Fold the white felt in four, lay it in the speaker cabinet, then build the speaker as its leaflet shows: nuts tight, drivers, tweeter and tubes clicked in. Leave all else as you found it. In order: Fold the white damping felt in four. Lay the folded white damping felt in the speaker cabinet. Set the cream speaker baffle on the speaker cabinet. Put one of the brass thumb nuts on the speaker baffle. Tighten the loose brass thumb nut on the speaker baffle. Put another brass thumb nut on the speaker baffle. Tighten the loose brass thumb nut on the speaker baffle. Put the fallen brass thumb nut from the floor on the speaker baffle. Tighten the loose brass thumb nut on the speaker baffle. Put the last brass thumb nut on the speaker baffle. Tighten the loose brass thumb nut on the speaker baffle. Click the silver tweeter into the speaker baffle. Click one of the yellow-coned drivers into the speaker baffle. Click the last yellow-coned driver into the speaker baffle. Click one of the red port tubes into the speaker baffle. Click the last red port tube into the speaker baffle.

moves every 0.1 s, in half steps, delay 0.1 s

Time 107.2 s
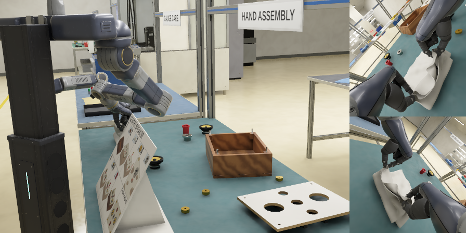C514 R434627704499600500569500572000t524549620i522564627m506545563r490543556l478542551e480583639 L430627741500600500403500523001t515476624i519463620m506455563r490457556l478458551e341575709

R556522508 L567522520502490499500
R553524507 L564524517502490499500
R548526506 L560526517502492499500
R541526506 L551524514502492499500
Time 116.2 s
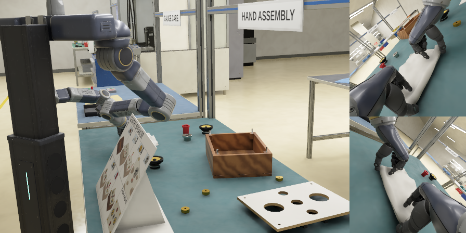C514 R443644707509599512562485577034t514497624i517550625m507544574r490540566l478539560e483586632 L435644739515599495407516532028t515497624i517451625m506456574r490460566l479461560e349583704

R510506508t501523501i502486494m500500497r500500497l501500497 L508502494t502472497i504518491
R510506508t502527500i503485493m500500497 L509500496t501476496i502512493m500500497r500500497l501500497
R512504507t502526500m500500497r500500497l501500497 L508498497t501482496m500500497r500500497l501499498
R512504507t502522499i501496498m500500497r500500497 L506498498t501482497i502508495m500500497l501499498
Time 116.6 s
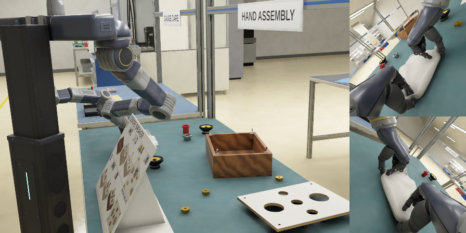C514 R444644708509599512562485577023t514502624i519536619m507544572r490540564l479539557e483585633 L437644738515599494407516532006t515481624i519463620m506456571r490460563l479461557e350583704

R509504506t501518497i501496498m500500497l501500498 L505498497m500500497r500500497l500500498
R507502503t501517497m500500497r500500497l500500498 L505498497t501482497m500500497l500500498
Rt501518497m500500497l500500498 L502498496t501482496m500500497r500499497l500500498
R502500499502500499500t501518497m500500497r500501497l500500498 Lt501481496m500500497r500499497l500499498
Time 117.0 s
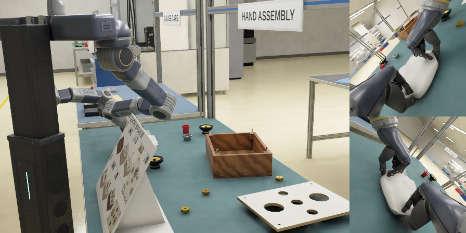C514 R445644710510599513562484576006t515518624i520533618m507544568r490540561l479539555e484585633 L438644738515599494407516532004t515478624i519461621m506456568r490460560l479460554e350583704

Rt501519496m500500497r500501497l500501498 Lm500500497
Rm500500497 Lr500499498l500499499
Rm500501498r500501498 L501498497m500499498l500499499
Rl500501499 Lt502481495r499499499
R502498499t502518496m500501499r500501499 Lr499499499
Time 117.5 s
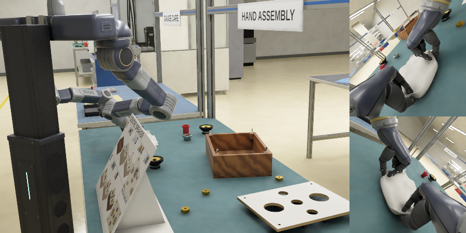C514 R445644710510599513562483576005t515519624i520534619m507544563r490541557l479540552e484585633 L438644738516599494407517532004t515477624i519460621m506456563r490458557l478459551e350583704

Rt502519496r500502499l500501499 Lr499498499
R502492499l500501500 L501492497
R501482497l500501500 L501480497
R502468499497500502500 L499468498502500503500
R500458500490500509500 L501458497506500513500
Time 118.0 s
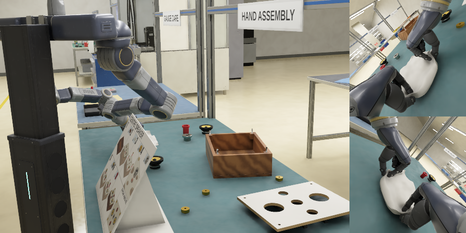C514 R446643710511599513562483576005t515520624i520535619m507545563r490543556l478542551e484584633 L438642738515599494407516532004t515477624i519460621m506455563r489457556l478458551e349583704

R502454499485500513500 L502454496508500519500
R503456501483500514500e515478514 L505456497507500522500
R502468499486500512500 L505468497504500517500
R500484500 L502484496503500508500
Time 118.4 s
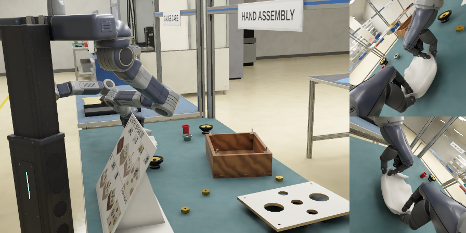C514 R446634710502600503563496577005t514520624i520535619m507545563r490543556l478542551e487581635 L438633738503600499406504533004t515477624i519460621m506455563r489457556l478458551e349578708

R499494498498500501500
hold
L499498498
R501500497
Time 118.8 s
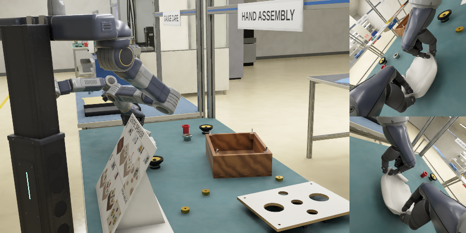C514 R445631710500600500563500577005t514521624i520535619m507545563r490543556l478542551e487580636 L438631738500600500406500533004t515477624i519460621m506455563r489457556l478458551e349576709

hold
hold
hold
R504474502500494500500 L496474498500496500500e491486508
R509448506500488500500 L493448500500488500500
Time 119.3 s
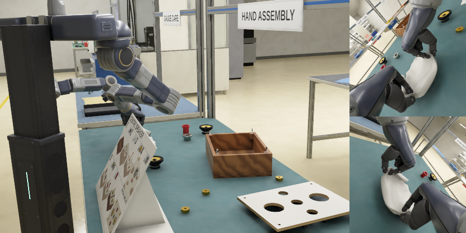C514 R445631710500600500563500578005t514521624i520535619m507545563r490543556l478542551e487580636 L438631738500600500405500533004t515477624i519460621m506455563r489457556l478458551e349576710

R512428514500484500500 L491428508500484500500
R510420522500482500500e524460518 L491420516500482500500
R514420534500480500500e521452524 L494418526500480500500
R513424544500480500500e517454525 L495424535500480500500
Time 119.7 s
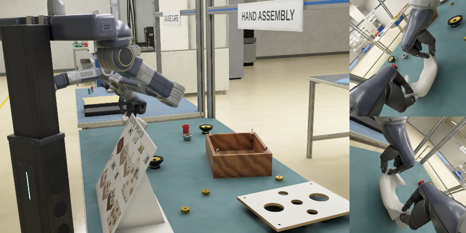C514 R448615714500600500553500585005t514521624i519535619m507545563r490543556l478542551e492574638 L436615741500600500402500520004t515477624i519460621m506455563r489457556l478458551e344572712

R513430552502480496500e509454528 L495430542501480497500
R513434559504480492500e503454529 L496434548504480492500
R512440564508480490500e497456531 L494440552508480490500
R513444566511480488500e496458529 L494446555510480486500
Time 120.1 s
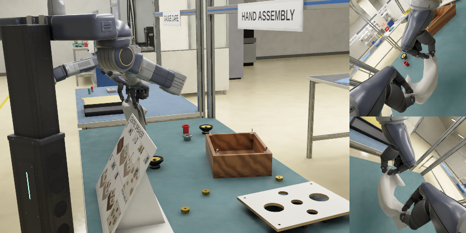C514 R451601727504600502539497592004t515521624i519536619m507545563r490543556l478542551e494563644 L436600751504600502400504505004t514477624i519460621m506455563r489457556l478458551e343565715

R512448567512480485500 L496448555512480485500
R513450569512480485500 L498450557512480485500
R513450566513482487500 L496450555511482488500
R513450561514482488500 L498450550511482488500e497482507
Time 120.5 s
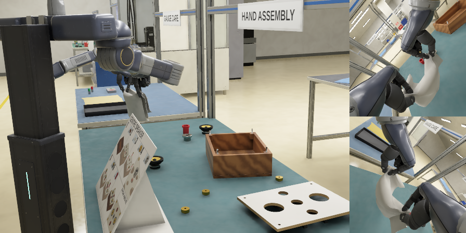C514 R454590743514598511524486596004t515521624i519536620m507545563r490543556l478542551e492555651 L435589765513598511401515491004t514476624i519460621m506455563r489457556l478458551e341562716

R511458548512484489500 L500456539512484489500e496484505
R507468532509490492500 L500468524509490492500e497492502
R505482514505496497500 L501480509506494494500
R501492502
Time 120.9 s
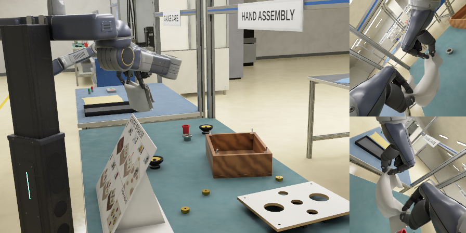C514 R456581753519596519513478597004t515521624i519536620m507545563r490543556l478542551e490549654 L435581773519596519404523483004t513476624i519460621m506455563r489457556l478458551e340559717

hold
R502500496502500499500 L501500497
R502500496
hold
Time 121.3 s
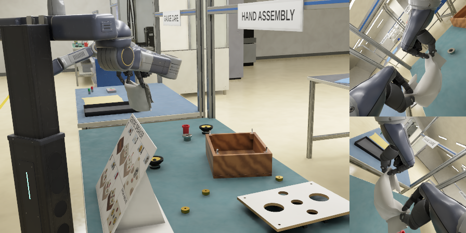C514 R456581753519596520513477597004t515521624i519536620m507545563r490543556l478542551e490549654 L435581773519596520404523482004t513476624i519460621m506455563r489457556l478458551e340559717

hold
hold
L501498494
R499498496
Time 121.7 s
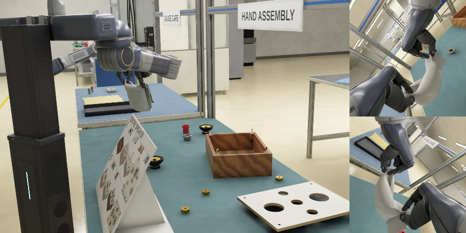C514 R456581753519596520513477596004t515521624i519536620m507545563r490543556l478542551e490549654 L435581773519596520404523482004t513476624i519460621m506455563r489457556l478458551e340559717

hold
hold
hold
hold
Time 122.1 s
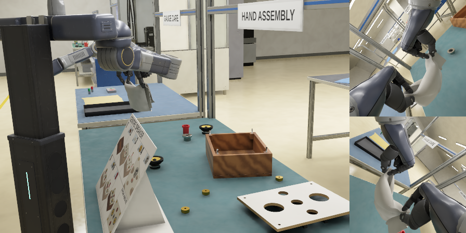C514 R456581753519596520513477596004t515521624i519536620m507545563r490543556l478542551e490549654 L435581773519596520404523482004t513476624i519460621m506455563r489457556l478458551e340559717

hold
hold
hold
hold
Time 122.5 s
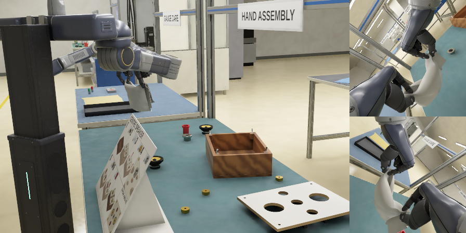C514 R456581753519596520513477596004t515521624i519536620m507545563r490543556l478542551e490549654 L435581773519596520404523482004t513476624i519460621m506455563r489457556l478458551e340559717

hold
hold
hold
hold
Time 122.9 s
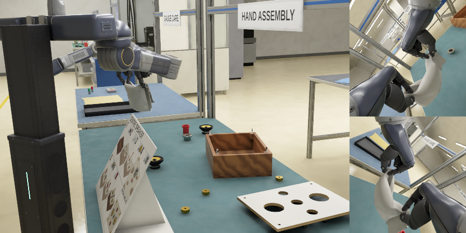C514 R456581753519596520513477596004t515521624i519536620m507545563r490543556l478542551e490549654 L435581773519596520404523482004t513476624i519460621m506455563r489457556l478458551e340559717

hold
B500499497
B499494487
B497487472
B496481456
B495475444
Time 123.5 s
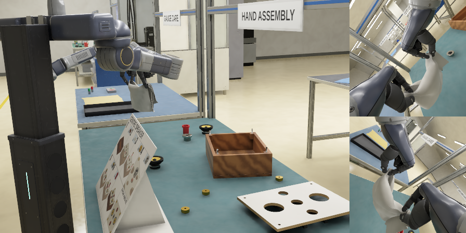C514 R463581749521596519517477596004t515521624i519536620m507545563r490543556l478542551e494549648 L443581770521596519404524486004t513476624i519460622m506455563r489457556l478458551e346559717

B494471436
L501498494501500502500 B493470433
B493472434
B494475441
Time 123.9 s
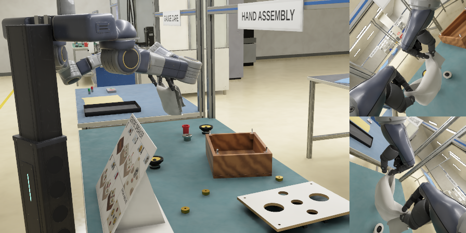C514 R499581724523596515535477591004t515521624i519536620m507545563r490543556l478542551e509549619 L483581748523596515403523504004t514476624i519460622m506455563r489457556l478458551e376559715

B495479452
B497485465
B499492481
B500496490
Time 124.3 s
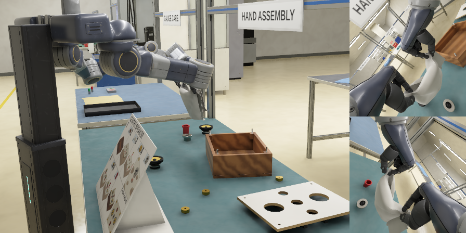C514 R522581699525596512548477585004t514521624i519536620m507545563r490543556l478542551e516549595 L509581725525596512404522519004t514476624i519459622m506455563r489457556l478458551e400559709

L494500506 B502493484
B503487468
B504481453
B505476441
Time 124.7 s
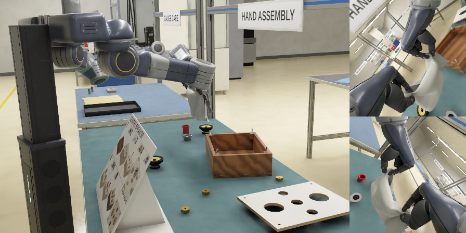C514 R529581692527596509552477582004t514521624i519536620m507545563r490543556l478542551e519549586 L518581719526596510406523524004t514476624i518459622m506455563r489457556l478458551e410559707

B505472434
B505471433
B505473436
B504477442
